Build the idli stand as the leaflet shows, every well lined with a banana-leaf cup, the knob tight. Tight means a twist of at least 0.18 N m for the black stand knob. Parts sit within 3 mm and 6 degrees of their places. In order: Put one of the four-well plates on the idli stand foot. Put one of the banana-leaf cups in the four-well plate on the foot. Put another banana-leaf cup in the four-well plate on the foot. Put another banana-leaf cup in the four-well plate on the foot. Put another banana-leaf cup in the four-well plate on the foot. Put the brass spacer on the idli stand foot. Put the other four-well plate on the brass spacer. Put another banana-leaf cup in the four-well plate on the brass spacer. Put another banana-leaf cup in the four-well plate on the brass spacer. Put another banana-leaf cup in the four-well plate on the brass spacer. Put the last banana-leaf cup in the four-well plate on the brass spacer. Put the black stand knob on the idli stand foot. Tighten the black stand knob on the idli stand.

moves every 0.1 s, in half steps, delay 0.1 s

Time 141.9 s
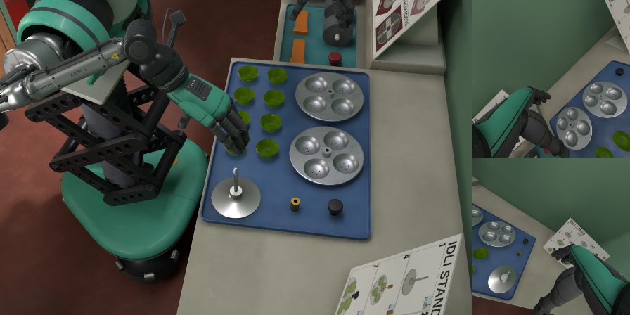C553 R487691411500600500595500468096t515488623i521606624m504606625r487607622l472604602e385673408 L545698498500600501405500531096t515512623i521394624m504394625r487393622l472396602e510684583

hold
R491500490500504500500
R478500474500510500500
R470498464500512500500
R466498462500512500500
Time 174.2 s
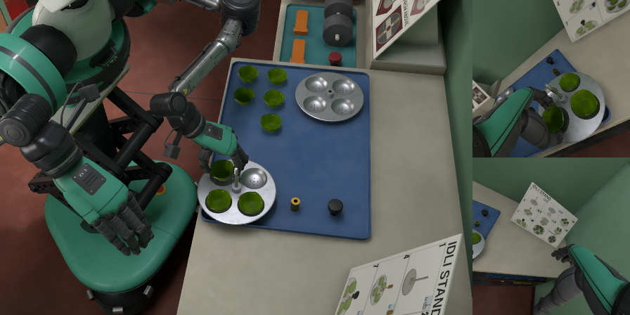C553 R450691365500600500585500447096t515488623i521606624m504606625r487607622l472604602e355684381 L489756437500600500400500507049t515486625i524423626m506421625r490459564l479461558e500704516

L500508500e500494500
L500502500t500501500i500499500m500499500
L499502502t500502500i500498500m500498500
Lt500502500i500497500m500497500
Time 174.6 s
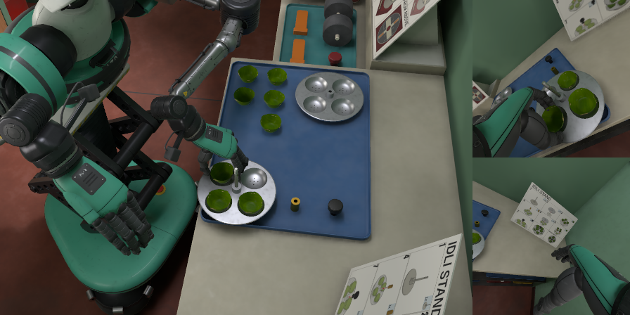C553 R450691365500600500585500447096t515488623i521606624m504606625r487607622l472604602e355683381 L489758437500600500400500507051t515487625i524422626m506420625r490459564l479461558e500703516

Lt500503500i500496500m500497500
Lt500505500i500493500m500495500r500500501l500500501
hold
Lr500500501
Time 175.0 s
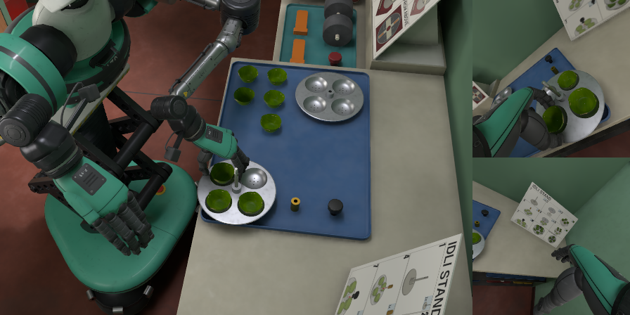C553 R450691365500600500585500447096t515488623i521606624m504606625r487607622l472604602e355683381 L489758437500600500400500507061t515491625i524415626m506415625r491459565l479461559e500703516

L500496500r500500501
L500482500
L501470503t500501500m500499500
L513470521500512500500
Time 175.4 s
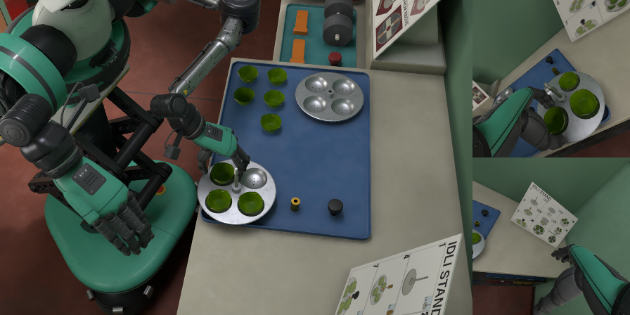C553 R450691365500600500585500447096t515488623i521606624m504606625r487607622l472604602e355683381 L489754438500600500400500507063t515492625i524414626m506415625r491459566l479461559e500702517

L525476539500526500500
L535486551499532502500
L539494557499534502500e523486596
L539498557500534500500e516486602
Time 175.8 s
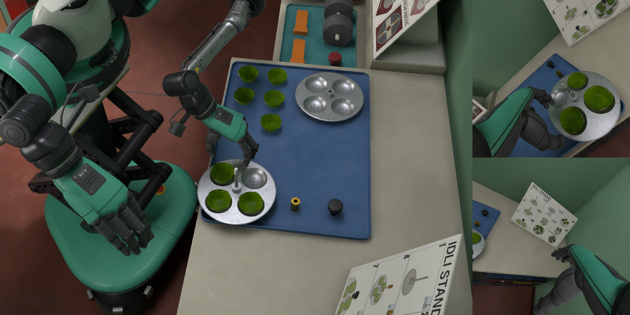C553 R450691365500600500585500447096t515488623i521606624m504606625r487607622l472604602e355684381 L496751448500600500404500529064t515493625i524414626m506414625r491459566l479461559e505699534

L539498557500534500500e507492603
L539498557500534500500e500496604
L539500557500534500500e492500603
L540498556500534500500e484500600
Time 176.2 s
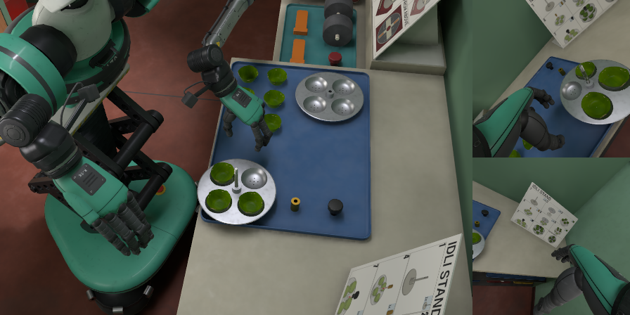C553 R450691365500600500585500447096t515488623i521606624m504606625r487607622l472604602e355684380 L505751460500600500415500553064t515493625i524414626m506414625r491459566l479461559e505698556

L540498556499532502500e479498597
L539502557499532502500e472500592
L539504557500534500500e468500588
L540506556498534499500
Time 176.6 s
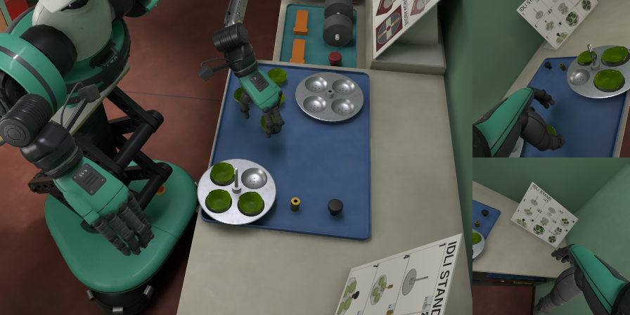C553 R450691365500600500585500447096t515488623i521606624m504606625r487607622l472604602e355684381 L512751471500600500429500570064t515493625i524414626m506414625r491459566l479461559e501698572

L537514552500532500500
L529522540500522500500
L518526525500510500500
L508518512500504500500
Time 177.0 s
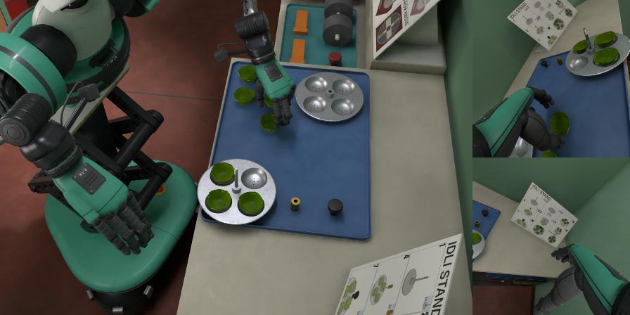C553 R450691365500600500585500447096t515488623i521606624m504606625r487607622l472604602e355684381 L519755481500600500444500583064t515493625i524414626m506414625r491459566l479461559e495698585

hold
hold
hold
L499512497
L497524497
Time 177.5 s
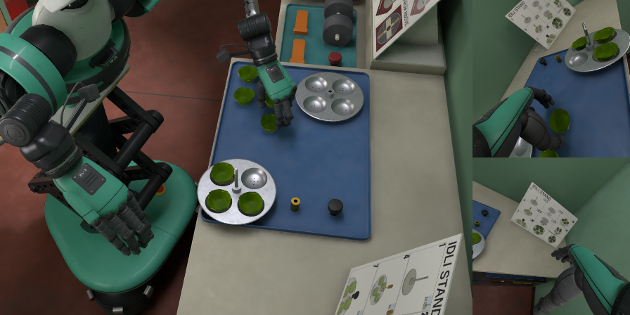C553 R450691365500600500585500447096t515488623i521606624m504606625r487607622l472604602e355683381 L520757482500600500445500583064t515493625i524414626m506414625r491459566l479461559e494700586

L499526497
L500520500t500498500i500501500m500503500
L500512500t500492500i500507500m500505500
L500506500t500491500i500509500m500505500
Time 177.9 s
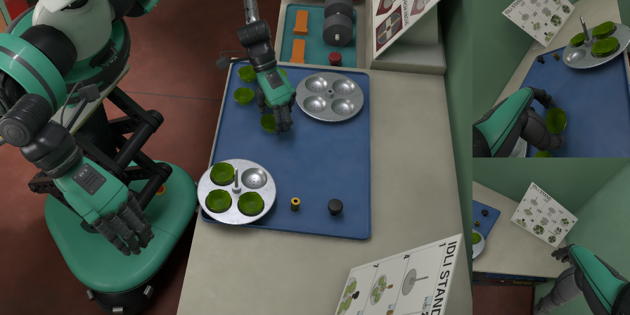C553 R450691365500600500585500447096t515488623i521606624m504606625r487607622l472604602e355683381 L520762481500600500445500583063t515492625i524414626m506414625r491459566l479461559e494701585

Lt500496500i500504500m500505500
Lt500501500m500502500
Lt500500499i500500499m500500499
Lt500498500i500502500r500500499l500500499
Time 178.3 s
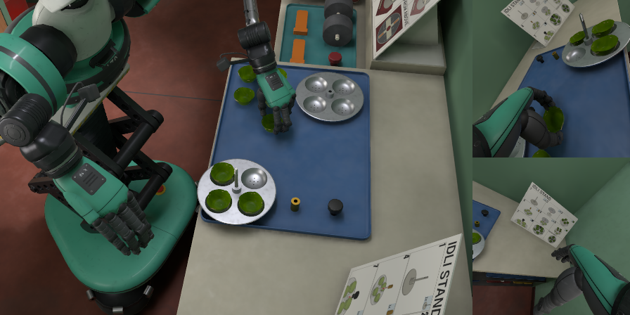C553 R450691365500600500585500447096t515488623i521606624m504606625r487607622l472604602e355683381 L520763481500600500445500583052t515487625i524420626m506420625r491459566l479461559e494701585

L498496499t500498500m500501500
L498484499
L498468495
L494454482r499500499
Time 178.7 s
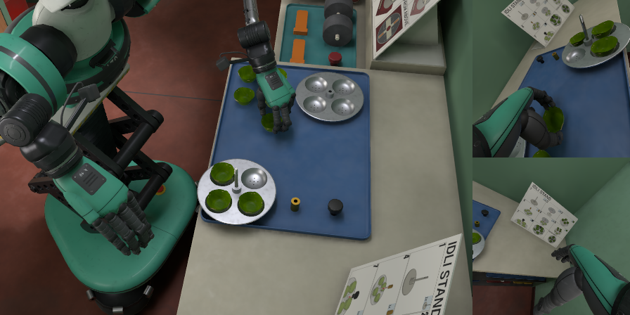C553 R450691365500600500585500447096t515488623i521606624m504606625r487607622l472604602e355683381 L519761481500600500445500583051t515487624i524422626m506420625r491459565l479461558e494701585

L489446463e519478471
L483456441500498500500
L480470422502496501500
L476484412502496501500
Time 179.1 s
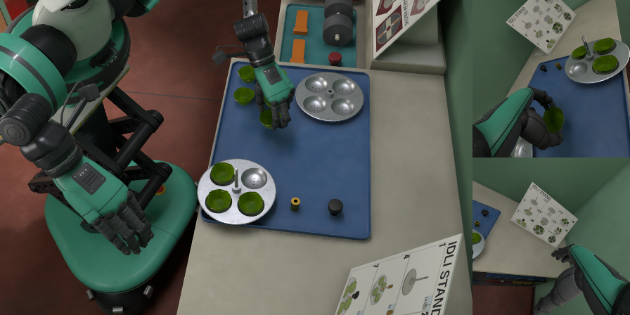C553 R450691365500600500585500447096t515488623i521606624m504606625r487607622l472604602e355683381 L517751473500600500444500583051t515487625i524422626m506420625r490460564l479461558e498697579

L476492408500496500500
L473498409498496499500e523496408
L474500411498496499500e516494405
L476502416e509498411
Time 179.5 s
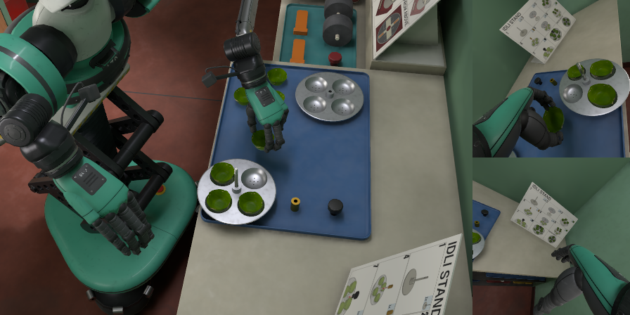C553 R450691365500600500585500447096t515488623i521606624m504606625r487607622l472604602e355683381 L511749451499600500441499581051t515487625i524422626m506420625r490460564l479461558e506696554

L479506426500498500500
L486512446
L491514464499498497500
L495510481
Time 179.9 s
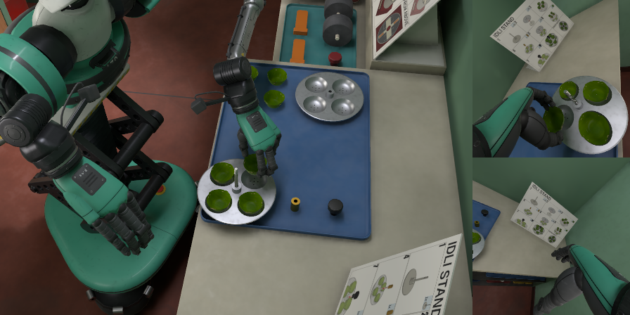C553 R450691365500600500585500447096t515488623i521606624m504606625r487607622l472604602e355683381 L508751437499600501440499580051t515487625i524422626m506420625r490460564l479461558e506698540

hold
hold
L499500502
hold
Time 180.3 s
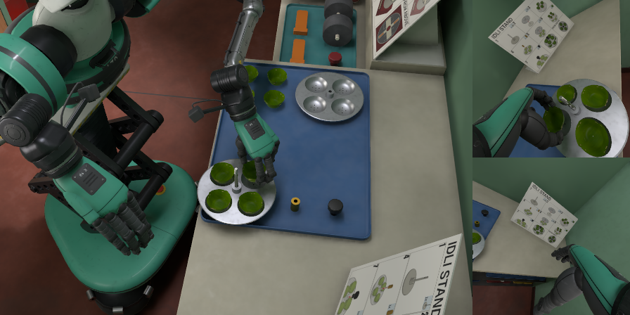C553 R450691365500600500585500447096t515488623i521606624m504606625r487607622l472604602e355683381 L507752435500600500440500580051t515487625i524422626m506420625r490460564l479461558e506698539

hold
L501512503
L503524503
L503524503
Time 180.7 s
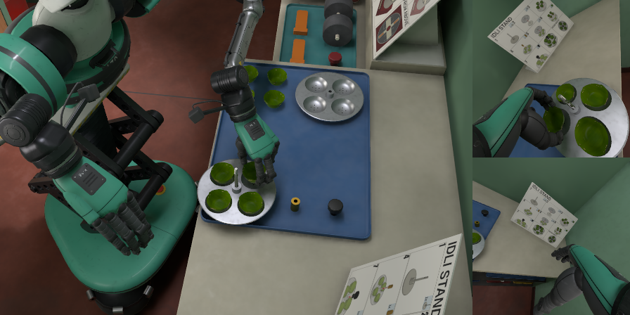C553 R450691365500600500585500447096t515488623i521606624m504606625r487607622l472604602e355684381 L507755436500600500440500580051t515487625i524422626m506420625r490460564l479461558e506699540

L502518501
L500512500t500499500
Lt500501500i500499500m500499500
Lt500502500i500498500m500498500
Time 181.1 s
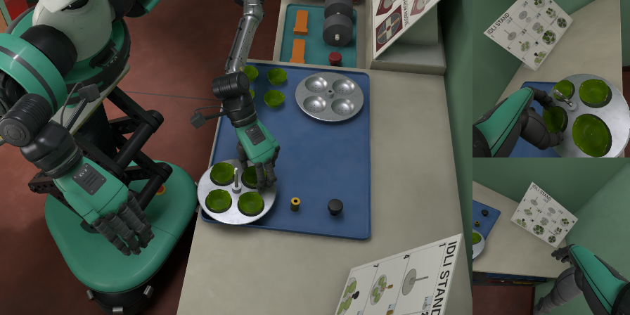C553 R450691365500600500585500447096t515488623i521606624m504606625r487607622l472604602e355684381 L508758436500600500440500580051t515487625i524422626m506420625r490460564l479461558e506701540

Lt500503500i500497500m500497500
Lt500504500i500495500m500496500
Lt500504500i500494500m500496500r500500501l500500501
hold
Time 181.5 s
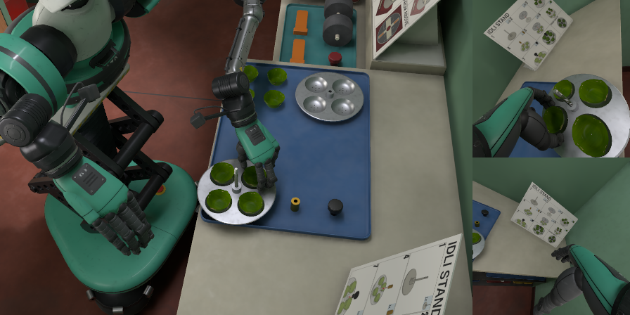C553 R450691365500600500585500447096t515488623i521606624m504606625r487607622l472604602e355683381 L508758436500600500440500580060t515491625i524416626m506415625r490460564l479461558e506701540

L500496500r500500502
L500482500
L503468497500502500500t501496500i500502500m500503500
L523468486499514502500t501491500i500507500m500509500e500482496
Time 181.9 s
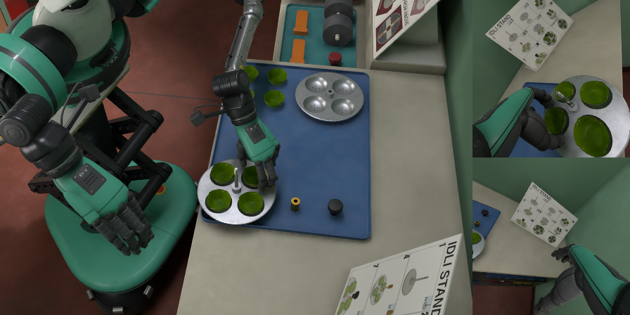C553 R450691365500600500585500447096t515488623i521606624m504606625r487607622l472604602e355684381 L508755435500600500440500580063t515492625i524414626m506414625r490460566l478461559e506700540

L545476471500526500500t500488500i500510500m500512500e499486487
L558486459500534500500t500489500i500511500m500512500e497498475
L564496455498536499500t500496500i500506500m500505500e495510465
L567502454497536501500t500497500i500506500m500504500e492516456
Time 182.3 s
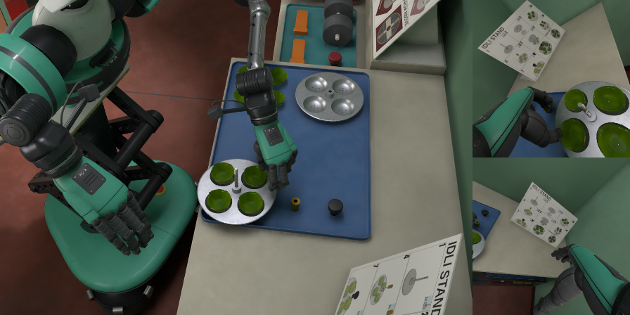C553 R450691365500600500585500447096t515488623i521606624m504606625r487607622l472604602e355683381 L520751428500600501460499592037t515479625i524427626m506428625r490460566l478461559e505699534

L563510459498532499500t500501500i499503500m500501500e489520448
L545520469498522499500t500495499i499505499m500504499r500500499
L529524482498512499500t500498500i500501500m500501500r501500500
L514518493t500496499i500502499m500502499
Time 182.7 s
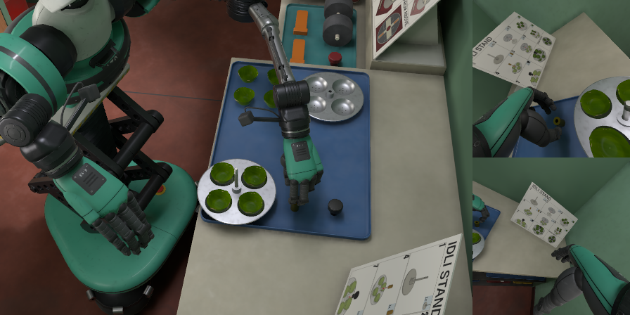C553 R450691365500600500585500447096t515488623i521606624m504606625r487607622l472604602e355683381 L529754421499600500476499597031t515477624i523431625m506431625r490460566l478461559e503702526

Lt500500501i500499500m500499500
Lt500501500
L500500500t500501500r499500500
hold
L500504500
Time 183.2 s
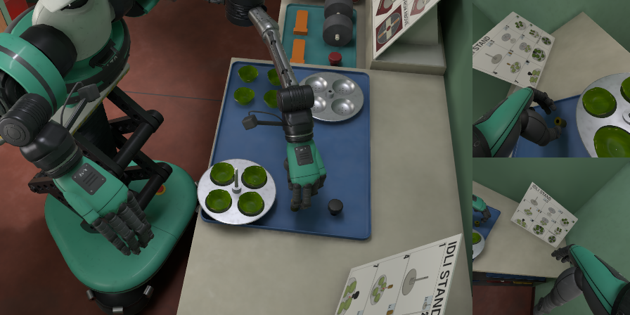C553 R450691365500600500585500447096t515488623i521606624m504606625r487607622l472604602e355683381 L531756420500600500477500597031t515476624i523430625m506430625r490460566l478461559e503703525

L504518502
L506534502t500497500i500503500m500502500
L504536502t500491500i500509500m500508500
L503530499t500496500i500504500m500503500
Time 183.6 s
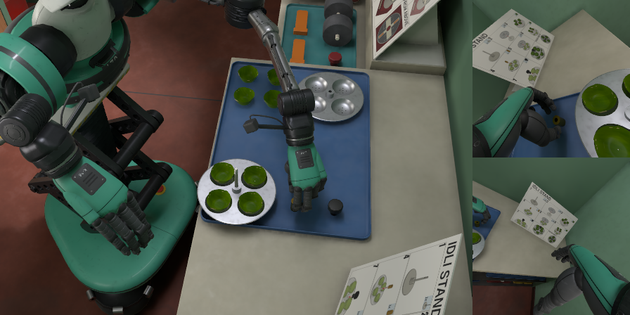C553 R450691365500600500585500447096t515488623i521606624m504606625r487607622l472604602e355683381 L531760421500600500477500597030t515476624i523431625m506431625r490460566l478461559e502705524

L500518500t500495499i500502499m500502499r500500499l501500499
L500506500t500499500i500503500m500502500r501500500l501500500
Lt500497500i500504500m500504500
Lm500503501r500500501
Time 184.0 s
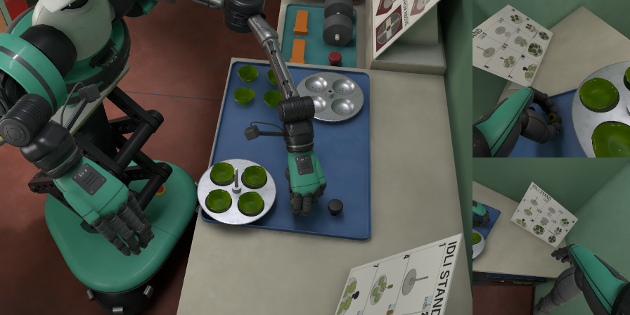C553 R450691365500600500585500447096t515488623i521606624m504606625r487607622l472604602e355683381 L532764421500600500477500597017t515469624i524438625m506436625r490460566l479461559e502708524

Lt500496501i500503500m500504501
Lt500498500i500502500m500499500r499500500
L500496500t500496498i500503499m500500499r500500497l500500498
L499480502
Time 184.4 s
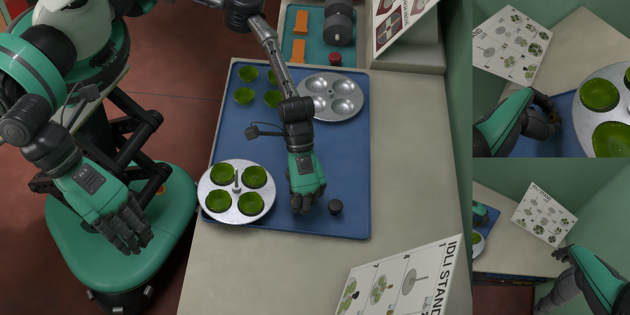C553 R450691365500600500585500447096t515488623i521606624m504606625r487607622l472604602e355683381 L532764421500600500477500597014t515468625i524439626m506439626r490460566l479461559e502708524

L499460502t501493498i499506499m500504499r500500497l500500497
L500436500r500500497e506466502
L496420500t501492499m500504499r500500497l500500498e506458502
L488408504500494500500t501491498i499506498m500504499r500500497l501499498e505454509
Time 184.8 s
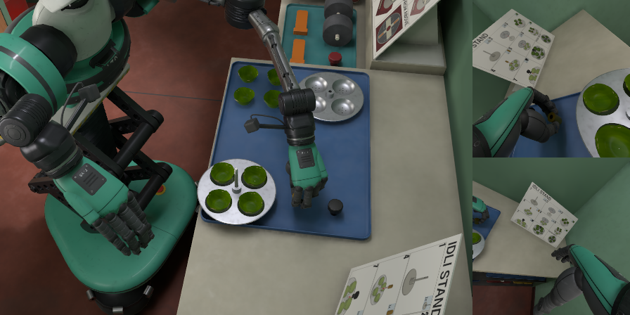C553 R450691365500600500585500447096t515488623i521606624m504606625r487607622l472604602e355683381 L532756421500600500477500597012t515468624i524441626m506440625r490460562l479461556e503704525

L475406507500488500500t502489497r500500497l501499498e505452515
L450420512501486503500t502488497i499507498m499505499l500499498e505454524
L426442517501484503500m499505498r500499498l500500498
L412468520502484501500t502489497r500499498l500499498
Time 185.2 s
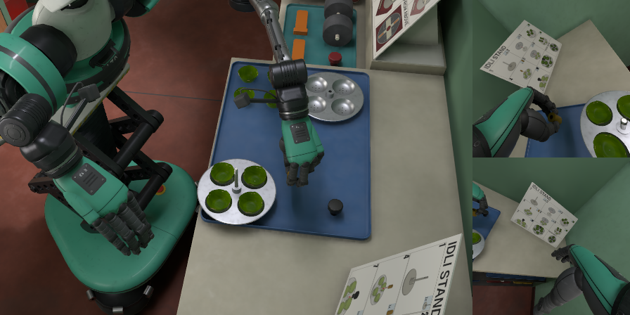C553 R450691365500600500585500447096t515488623i521606624m504606625r487607622l472604602e355683381 L526737422500600500470500595011t515467624i524441626m506440625r490460559l479460553e504694528

L406486522502484501500t501491497m500504498
L412498520501486503500t501492498i498506498m500503499r499499499l500499499
L426500517499488502500t501493498m500502499r499498499e500484511
L445500512502492501500t501493498i499505498r500499500
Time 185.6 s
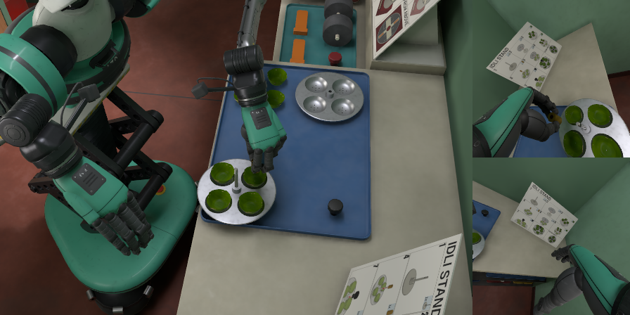C553 R450691365500600500585500447096t515488623i521606624m504606625r487607622l472604602e355683381 L507733426499600499459500591011t515467624i524441626m506441625r490459557l479459552e505689533

L464500509502496501500t501493498i499505498l500501501
L481500503r500500501
Lt501492498
Lt501491497i499506498
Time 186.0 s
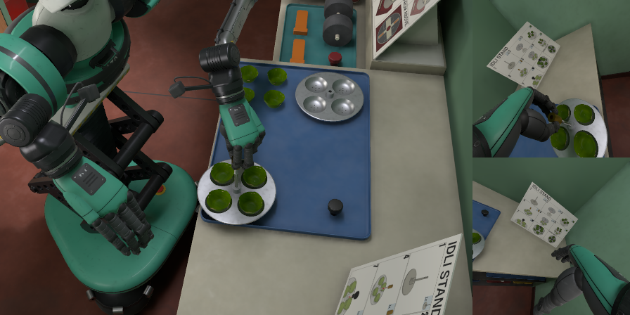C553 R450691365500600500585500447096t515488623i521606624m504606625r487607622l472604602e355683381 L498733428499600499455500589011t515467624i524441626m506441625r490458557l478459552e504687534

Lr500499499l501499499
L499500502
L499502502496500500500t502490498i498507498m500504499l500499499
L501504503492500499500t502489497r500500499
